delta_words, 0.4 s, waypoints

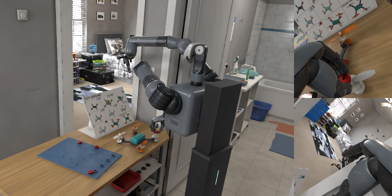R -109 358 1727, 11 90 41, -30 -37 88, 96, tips 17 -13 122, 29 106 123, 6 107 125, -18 107 121. L 131 740 1500, -1 100 2, 94 2 -34, 18, tips 16 -28 123, 25 -62 125, 6 -63 124, -14 -43 57. Base. Camera 828, 3 32 95, 100 -8 0

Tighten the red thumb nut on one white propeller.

R right 0t500500500i500500500m500500500r500500500 L right 1 up 1 near 1 cw 51 tipleft 1 close 16t502485496i499509497m500506498r500500500 B500500500
